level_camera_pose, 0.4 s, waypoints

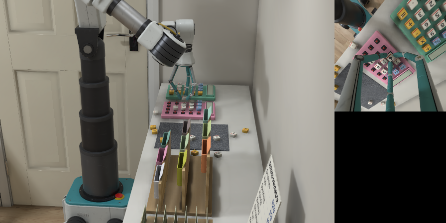R 70 799 1922, 0 100 1, 98 0 20, 22, tips 0 -17 200, 15 9 199, -16 9 199. Base. Camera 853, 0 41 91, 100 0 0
R518700730500600501598500520022t500500500i500500500m500500500 B500500500

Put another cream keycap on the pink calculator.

R517701730500600501598500519007t500503499i496498499m504498499
